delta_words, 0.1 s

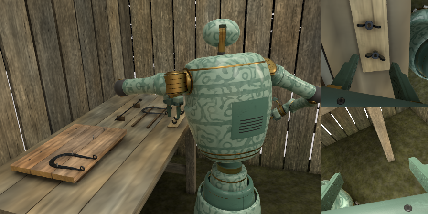R 637 721 1665, -78 54 31, 44 13 89, 110. L 51 588 1469, 0 100 -1, 78 -1 -63, 52. Base. Camera 1448, -2 34 94, 100 5 0

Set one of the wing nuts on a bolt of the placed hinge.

R right 0 L right 2 down 22 tipaway 0 close 4 B500500500
